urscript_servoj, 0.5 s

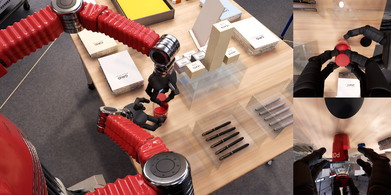R joints 96 9 -118 110 27 -74 22, 541 61 880, 77 17 -61, -21 98 0, 80, tips 18 -48 146, 18 48 147, -18 48 147, -18 -48 146. L joints 101 19 -100 78 -82 84 -123, 580 69 947, 0 0 -100, -100 2 0, 11, tips 20 13 145, 18 -14 146, -18 -12 145, -18 14 145. Torso joints 413. Camera 279 -392 1695, 27 53 -81, 89 -46 0
servoj([1.6696, 0.1511, -2.0573, 1.9161, 0.4627, -1.2977, 0.3817]) # right
rq_move(94) # right
set_thumb([0.018, -0.048, 0.146]) # right
set_index([0.018, 0.048, 0.147]) # right
set_middle([-0.018, 0.048, 0.147]) # right
set_ring([-0.018, -0.048, 0.146]) # right
servoj([1.7615, 0.3304, -1.7481, 1.3626, -1.4324, 1.4594, -2.1492]) # left
rq_move(232) # left
set_thumb([0.020, 0.013, 0.145]) # left
set_index([0.018, -0.014, 0.146]) # left
set_middle([-0.018, -0.012, 0.145]) # left
set_ring([-0.018, 0.014, 0.145]) # left
set_torso([0.413])

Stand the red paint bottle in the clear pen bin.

servoj([1.7799, 0.2116, -1.9215, 2.1790, 0.7502, -1.4314, 0.3596]) # right
rq_move(93) # right
servoj([1.8428, 0.3018, -1.6935, 1.3367, -1.3689, 1.5525, -2.1407]) # left
rq_move(255) # left
set_thumb([0.017, -0.003, 0.137]) # left
set_index([0.024, 0.013, 0.132]) # left
set_middle([-0.012, 0.010, 0.134]) # left
set_ring([-0.012, -0.009, 0.133]) # left
